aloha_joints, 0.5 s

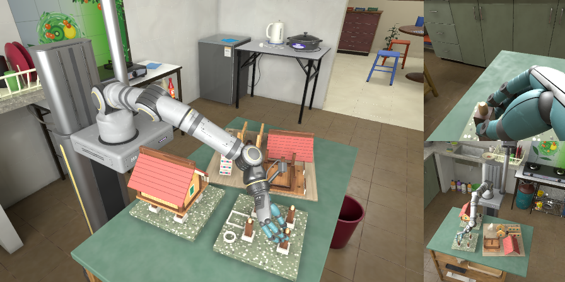R joints 13 73 32 53 78 -47 -18, 748 -71 82, 73 9 -68, 7 -100 -6, 12, tips 11 27 106, 18 51 107, 3 53 107. Torso joints 581. Base. Camera 839 -556 641, -46 72 -52, 84 54 -1
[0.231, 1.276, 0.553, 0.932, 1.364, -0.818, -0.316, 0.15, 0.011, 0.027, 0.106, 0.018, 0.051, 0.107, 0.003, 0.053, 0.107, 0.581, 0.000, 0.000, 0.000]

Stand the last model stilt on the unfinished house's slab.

[0.220, 1.311, 0.542, 0.907, 1.351, -0.808, -0.301, 0.00, 0.012, 0.048, 0.099, 0.017, 0.041, 0.103, 0.004, 0.044, 0.104, 0.581, 0.000, 0.000, 0.000]
